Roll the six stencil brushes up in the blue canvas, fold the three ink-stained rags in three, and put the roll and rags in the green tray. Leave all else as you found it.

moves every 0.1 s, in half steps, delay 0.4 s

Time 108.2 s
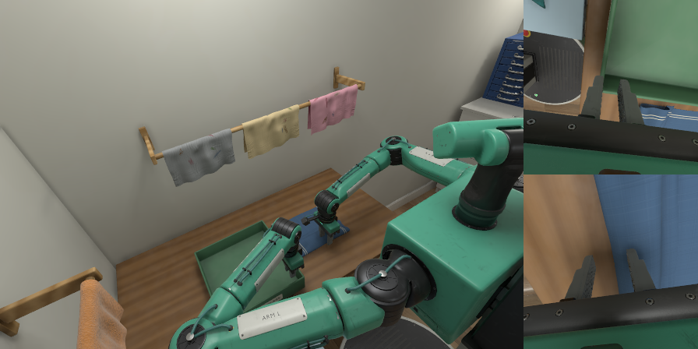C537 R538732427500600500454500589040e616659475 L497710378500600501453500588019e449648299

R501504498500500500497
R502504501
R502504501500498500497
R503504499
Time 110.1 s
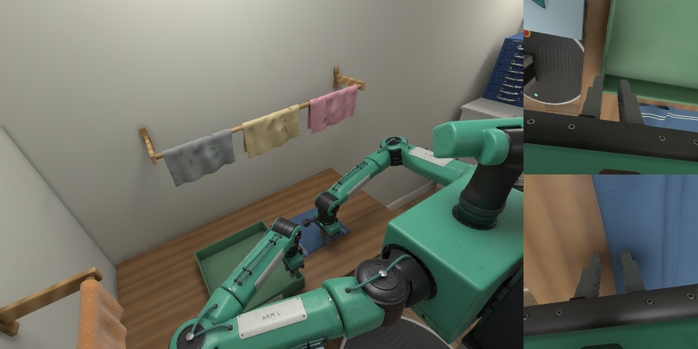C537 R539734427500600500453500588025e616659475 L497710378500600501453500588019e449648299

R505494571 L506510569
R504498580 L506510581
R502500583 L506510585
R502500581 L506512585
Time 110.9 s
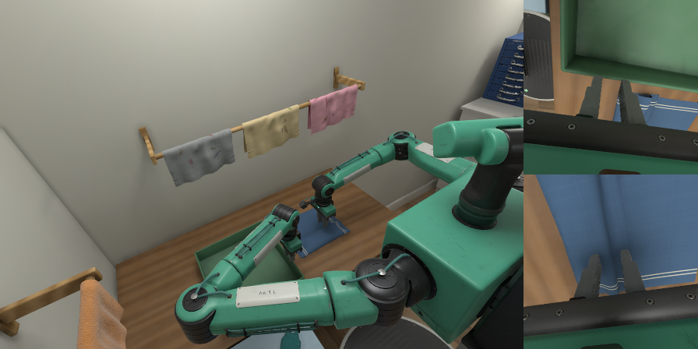C537 R538729451500600500453500588025e626657479 L498714400500600500453500588022e446650326

R503508565 L506512585
R503514554 L504514584
R501520539 L499518581
R504522527 L494524579e523510563
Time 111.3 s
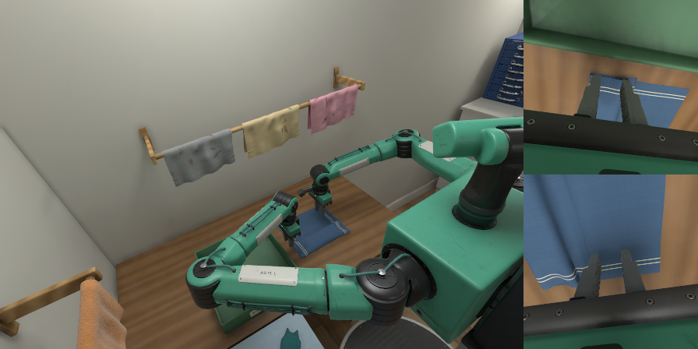C537 R539730469500600500453500588025e630656480 L499717420500600500453500588025e448651345

R505516516 L487532575
R503508511 L482538570
L483542561
R501500498 L483540552
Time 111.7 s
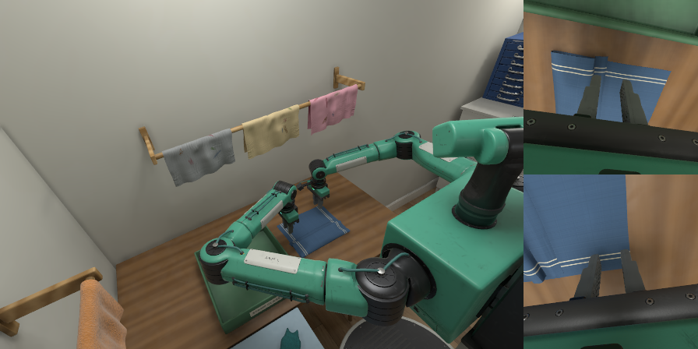C537 R539734480501600500453501588025e630659480 L498721439500600500453500588025e453654360

L488534534
L495526518
L499516506
L500510500500500500500
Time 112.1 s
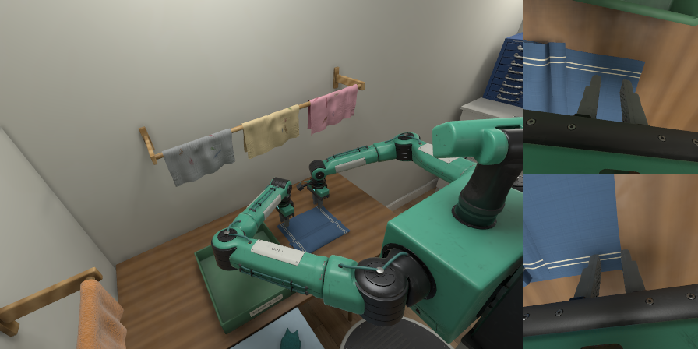C537 R539736482500600500453500588025e630659480 L495729452500600500453500588025e457657369

hold
hold
hold
hold
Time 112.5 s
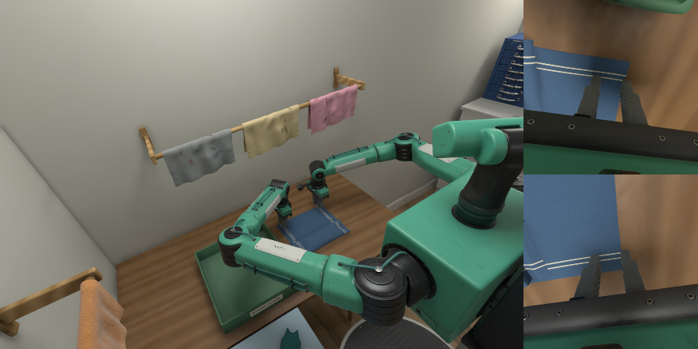C537 R539736482500600500453500588025e630659480 L493736458500600501453499588025e460661373

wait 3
R503500499 L501498498
R503502499 L501500498
R501504498 L501504498
R502506496 L500508500
R502508496 L500508500
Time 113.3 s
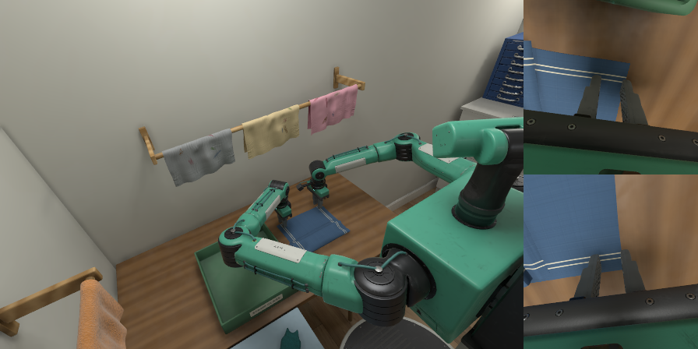C537 R539736482500600500453500588025e630660480 L493736458500600501453500588025e460661373

R504510497 L500508500
R504508497e496502498 L500508500e503498506
R504506497e496500498 L500508500e503498506
R502504496 L501504503e504504505
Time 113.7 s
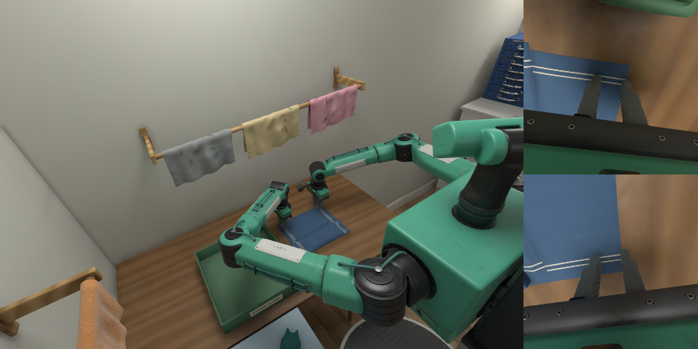C537 R539738482500600500453500588025e630660480 L493738458500600500453500588025e460662373

R501504498
L501500498
R501498498
hold
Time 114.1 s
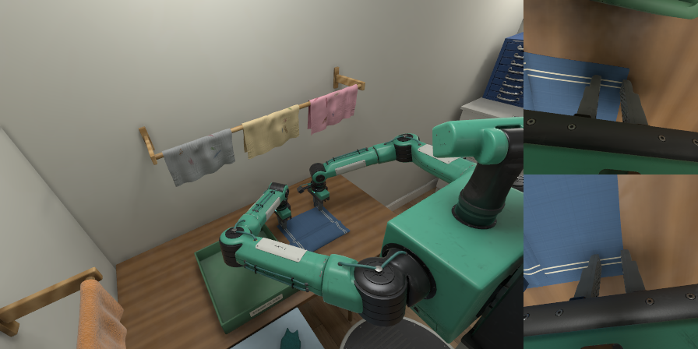C537 R540740481500600500453500588025e630661479 L492740458500600501453500588025e460662373

hold
hold
R503500499 L503500499
R503504499 L503504499
R501506498 L503506499
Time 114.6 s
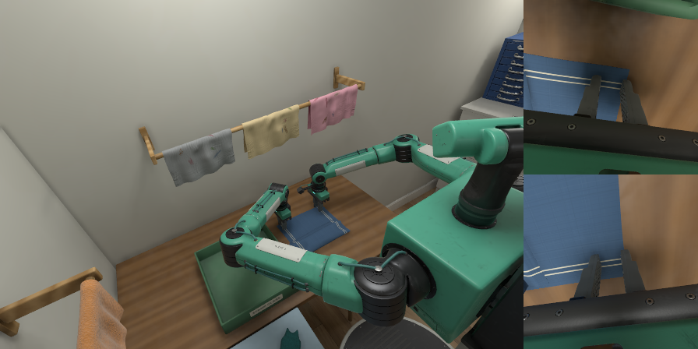C537 R540740481500600500453500588025e630661479 L492740458500600501453500588025e461662373

R501504498
R500506500
R500506500499500502494 L503506499500500500494
hold
R503504499502500501500
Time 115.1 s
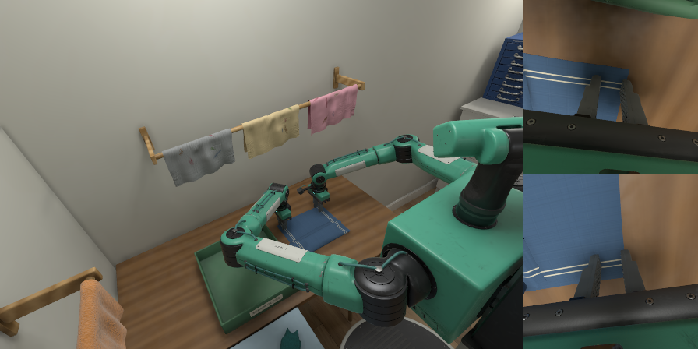C537 R540741481500600500453500588025e630662479 L492741458500600500453500588025e461663373

hold
R503506499500500500494 L500506500502500501494
hold
R502504501500500500497 L501506498500500500497
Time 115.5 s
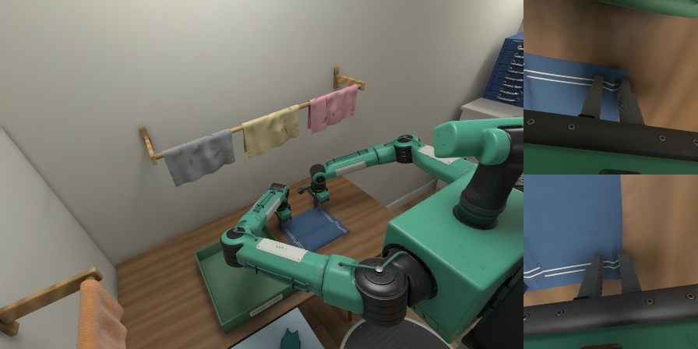C537 R539741481500600500453500588020e630662479 L493741458500600500453500588019e461663374

hold
R502504501500500500497 L501506498500500500497
R503506499
R503504499502500501497 L501506498500500500497
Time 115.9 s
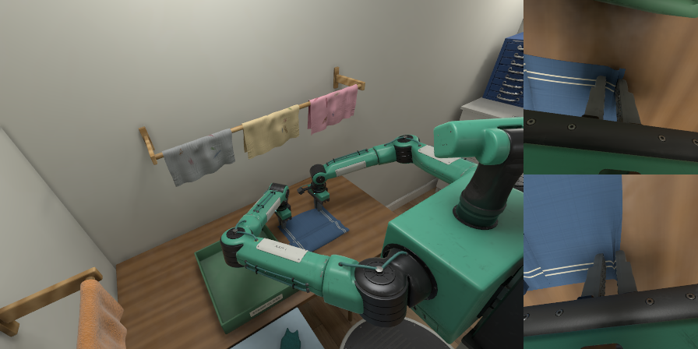C537 R540741481500600500453500588011e630662479 L493741458500600500453500588011e461663374

hold
R503506499
L501504498502500501497
R503504499500502500497
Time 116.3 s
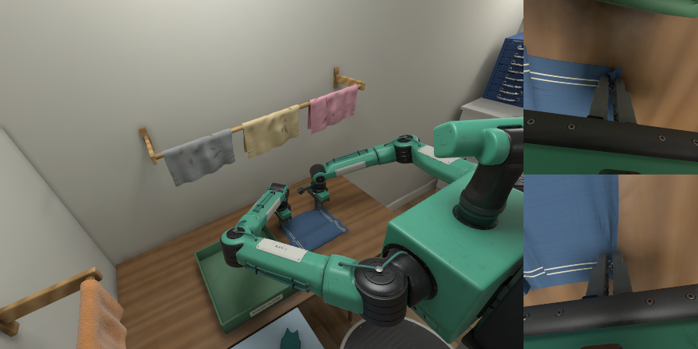C537 R539741481499600500453500588002e630662479 L493740458500600500453500588003e461663374

L501506498
L501506498500500500504
R503506499500500500504
hold
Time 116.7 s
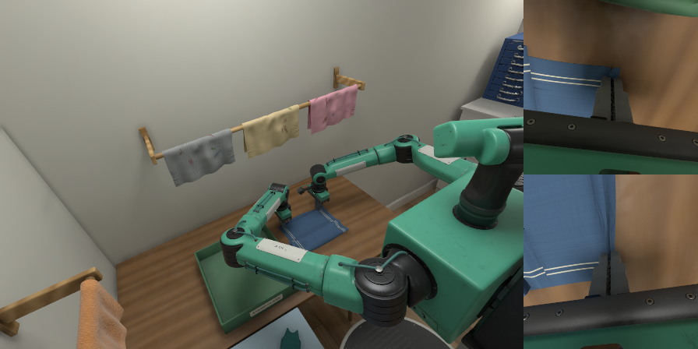C537 R539741481499600500453499588002e630662479 L493741458500600501453499588002e461663373

hold
hold
hold
R502502501 L500502500
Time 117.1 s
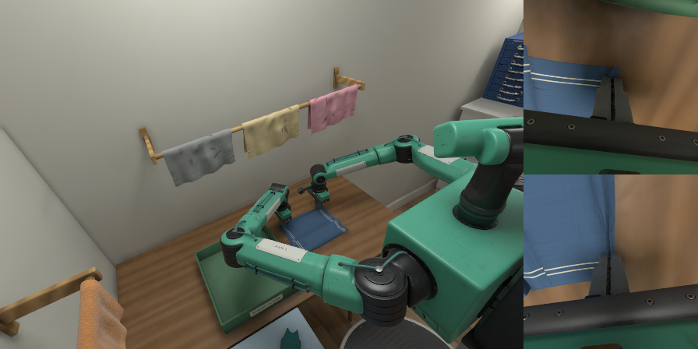C537 R539741481499600500454500589002e630662479 L493741458500600501453499588002e461663373

R501498503501498498500 L498500504
R499494506 L495496509
R496488511 L493492512
R491484516504500502500 L490488518503500504500
R489486519505500503500 L489488521504500505500
R489490524505500503500 L487490525505500503500
R487494527507500504500 L486492526507500504500
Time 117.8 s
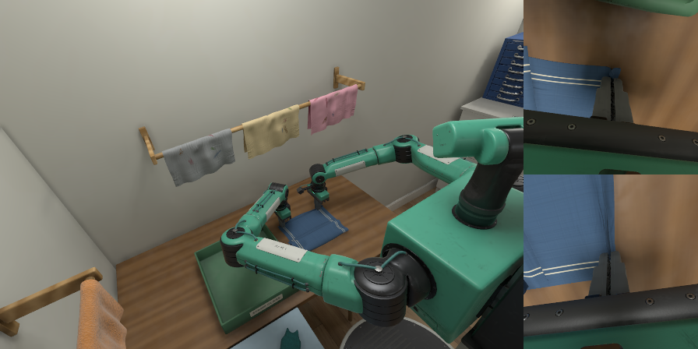C537 R539741482500600500453500588002e629662479 L492740459500600501453499588002e461663374

R486494529509500505500 L487494527507500504500
R487494527507500504500 L487494527507500504500
R487494527507500504500 L487494527509500505500
R486494529509500505500 L485492528511500506500
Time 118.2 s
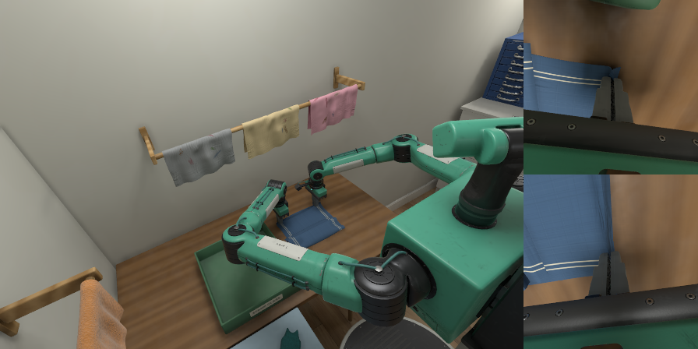C537 R536738488498600504453496588002e627660479 L489738465498600504453496588002e462662376

R486492526511500506500 L486492526509500505500
R486492526511500506500e486490497 L486492526509498505500
R488490526510500503500e486492497 L489490524511498506500e508494514
R491486520509500505500e492498498 L492486519511500506500
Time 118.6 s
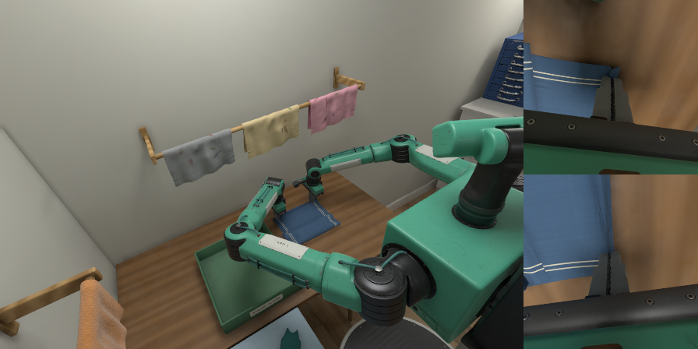C537 R533738493496600508453491588002e626660478 L486738471495600509454490588002e464662378

R495482513511500506500 L496482511511502506500
R499478506511500506500 L500478504511500506500
R503474499511500506500 L502474496511500506500
R506472494511500506500 L504470493509500505500
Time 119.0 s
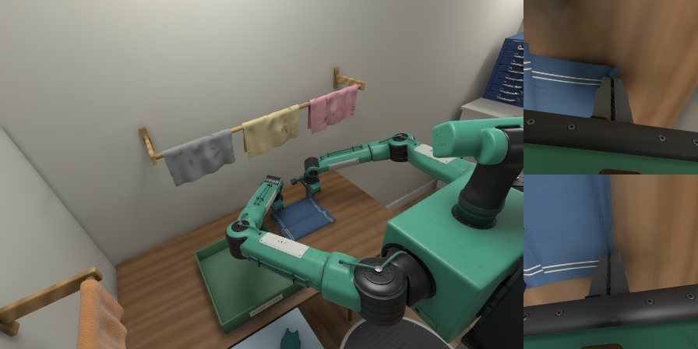C537 R529736500492598516454482587002e624658478 L482736477491598517453481586002e464661380

R506472489509500505500 L506470489509500505500
R508472489509500505500 L507472488509500505500
R510472485509500505500 L508474486509500505500
R510474482509500505500 L509472484509500505500
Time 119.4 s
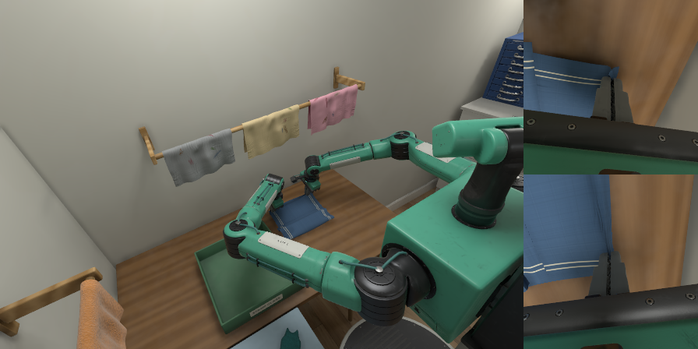C537 R529732502488597523454474585002e626656479 L482732478488596524455473585002e463659378

R511476483507500504500 L510474482509500505500
R511476483507500504500 L510476482507500504500
R511476481508500502500e508482502 L511478481507500504500
R511478479508500502500e508480502 L511478479507500504500
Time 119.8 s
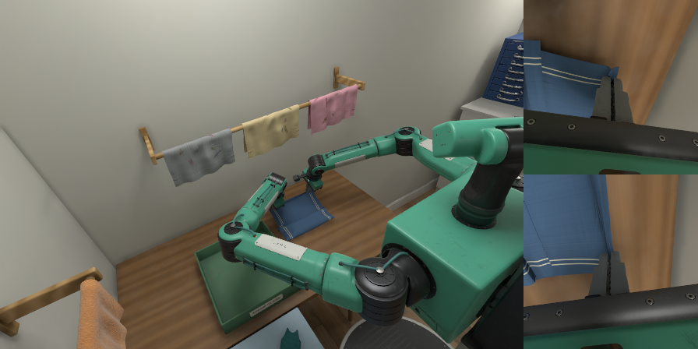C537 R530726499484594530456466583002e630652480 L483726476484594530456466583002e460657374

R511480479505500503500 L512480477505500503500
R514482478505500503500 L512482477504500502500e494488490
R514482478505500503500 L514482478505500503500
R515484476505500503500 L514482478505500503500
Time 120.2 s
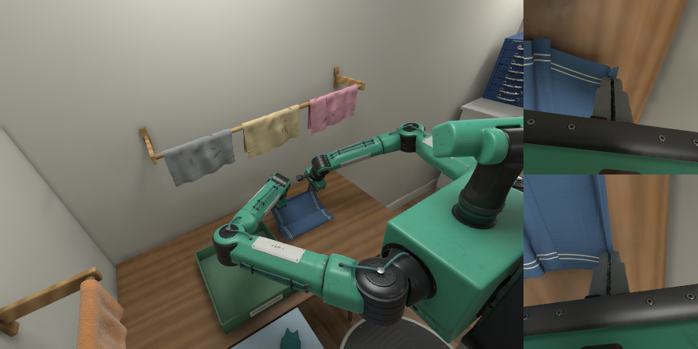C537 R532720495482591536457459580002e634648481 L485720472481591536457459581002e457654368

R513484475504502502500 L513486475504500502500
R513486475504502502500 L514486474503500504500
R514490474504500502500 L514488474503500504500
R517492473 L514490474504500502500
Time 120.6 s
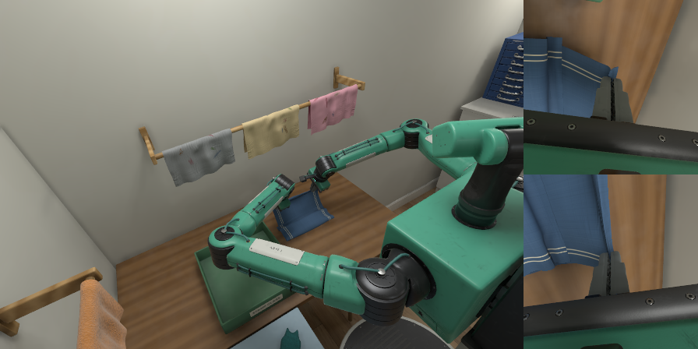C537 R535717491479590539457456579002e636646482 L488717468479589540458455579002e455652365

R517492473502500501500 L514492474
R514490474 L514492474502500501500
R516490475502500501500 L514490474
R516488475502500501500 L513486475502500501500
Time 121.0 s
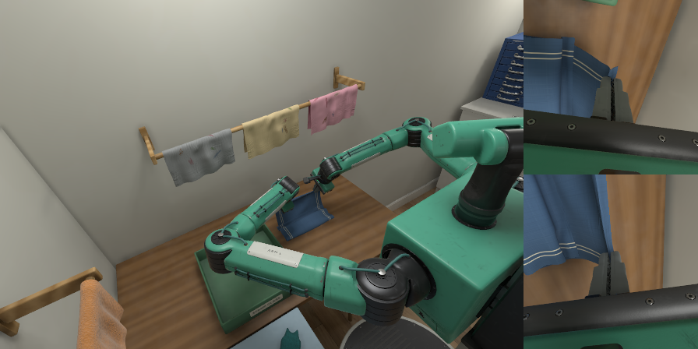C537 R538714485478588542459452578002e639644482 L491714461477588542459452578002e453651361

R513484475502500501500 L512484477
R511482479e498488499 L512482477
R511482483e503484499 L511482481
R510484485 L509482484e499490497
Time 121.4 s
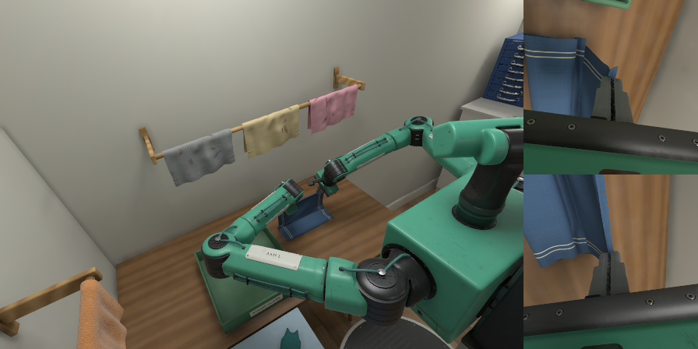C537 R540712480477587543459451577002e640644482 L493713456477587543459451577002e452651358

R508488489 L508488489
R506488494 L506490494
hold
R502498496 L501496498
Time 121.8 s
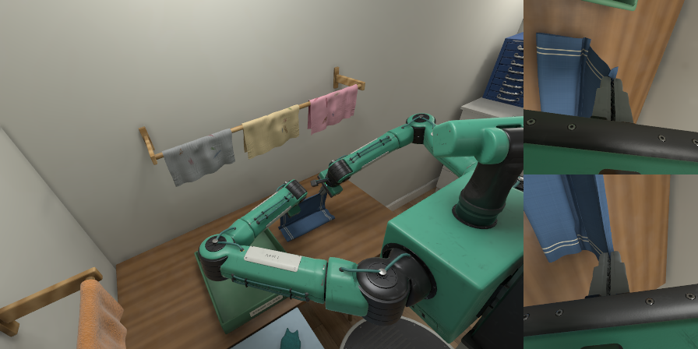C537 R543709475477587544459450577002e641641482 L496709452477587544459450577002e451650356

hold
hold
R503498499
hold
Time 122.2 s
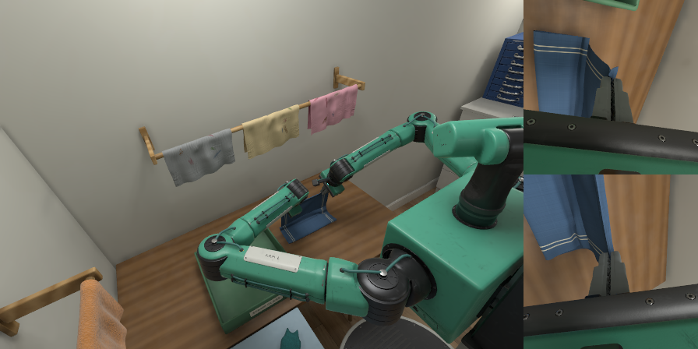C537 R544707474477587544459451577002e641639482 L497707450477587544459451577002e451648355

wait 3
R504496497 L504496497
R505494496 L505494496
R506492494 L504492493
R505490491 L505488491
R506486489502500501500 L506486489
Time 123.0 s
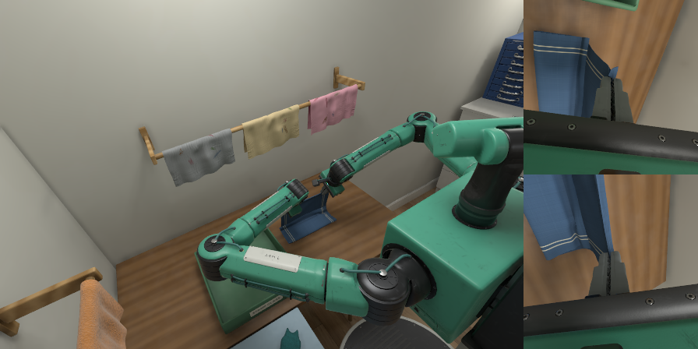C537 R544707473477587544459451577002e641639482 L497707450477587544459451577002e451648355

R508486490 L507486488
R508486489 L508488489502498501500
R508486489 L508488489
R508486490 L507486488499500502500
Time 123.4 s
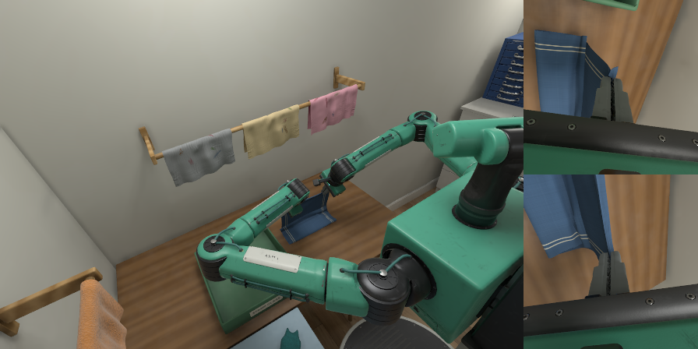C537 R544706472477587544459450577002e641639482 L497705449477587544459450577002e451648354

R508488489 L507486488
R508488489 L508488489
R507488488 L508488489
R507488488498500499500 L507486488498500499500
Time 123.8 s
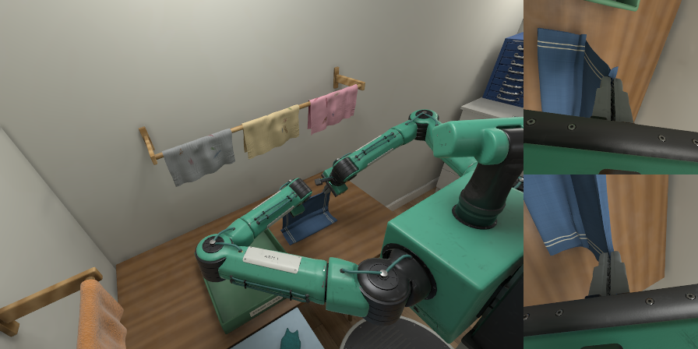C537 R546703470477587544459450576002e642637482 L499703447476586544459450576002e450647354

R508488489 L507486488
R508486489498500499500 L508488489498500499500
R509488487 L508488489
R508488489498500499500 L507488488498500499500
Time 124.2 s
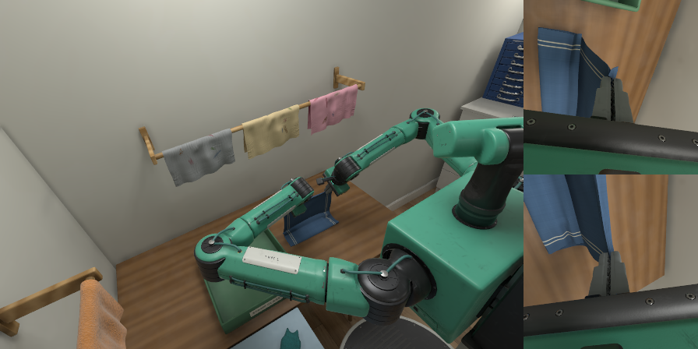C537 R547700468477587544459450577002e642636482 L500701444476587544459450577002e450646353

R506490489 L507490488
R505492491498500499500 L505492491
R506494494 L503494495
L504496497498500499500
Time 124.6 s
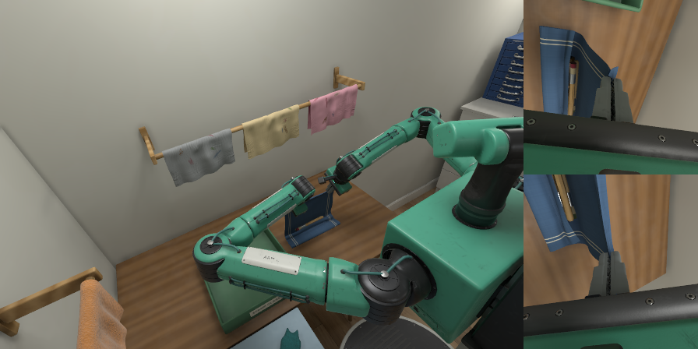C537 R548698465477587543459452577002e643635482 L501698442477588543459452577002e450644352

hold
hold
hold
hold
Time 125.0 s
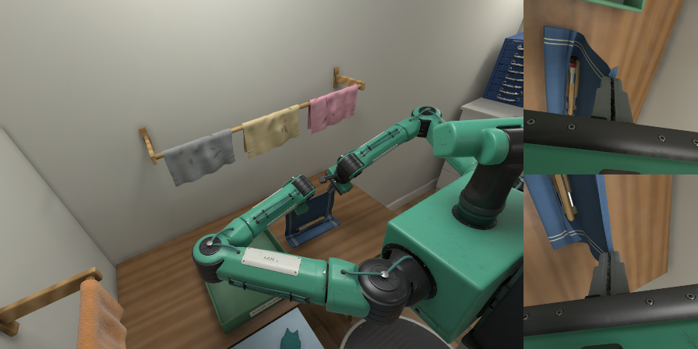C537 R549697464478588542458453578002e643634482 L502697440478588542459453578002e450644351

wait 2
R504498493 L503498495
R507498488 L506498489
R511498483 L511498481
R514500478500502500500 L513500475
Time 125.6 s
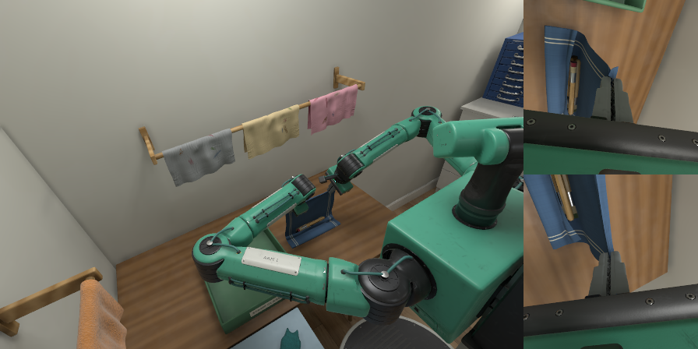C537 R549697464478588542459453578002e643634482 L502697441478588541458453578002e450644351

R514500474 L514500474501500503500
R515502472 L514502474
R517504473 L515504472
R517508473 L515506472e500498496
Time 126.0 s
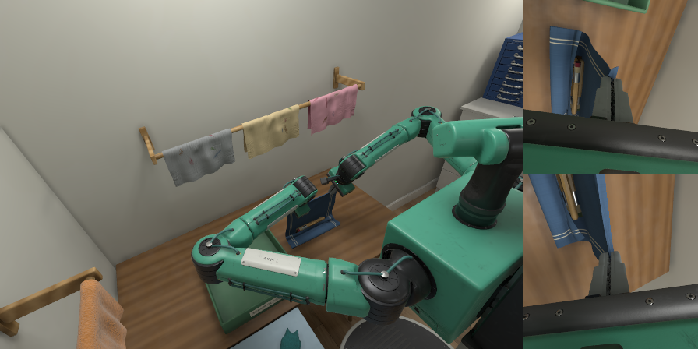C537 R551697460478588542459453578002e643634482 L504697437478588542458453578002e449644350

R515510472 L515510472
R514510474 L514510474
R516512475 L513512475
R516514475 L515512476
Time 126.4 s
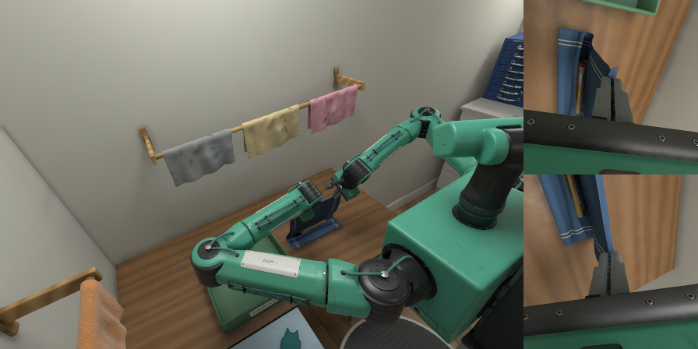C537 R554698454478588542459453578002e642635482 L507698431477588542459452578002e449644348

R513514475e491504500 L515514476
R513516475 L513516475
R515518476 L513516475
R514518478 L512518477
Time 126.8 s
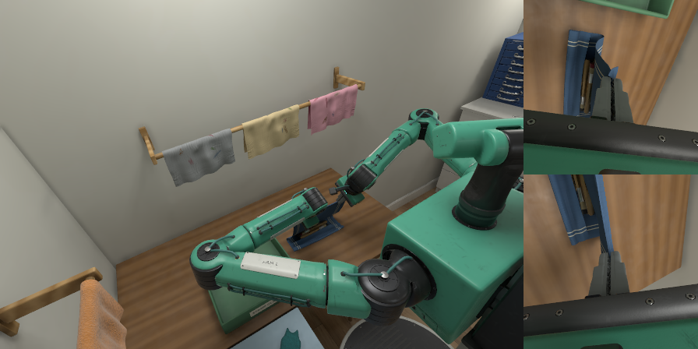C537 R557701449478588542459453578002e641637482 L510701426477588542459452578002e449645347

R513518480 L514518478
R513520480 L513518480
R513520480 L511520481
R511522481 L511522481
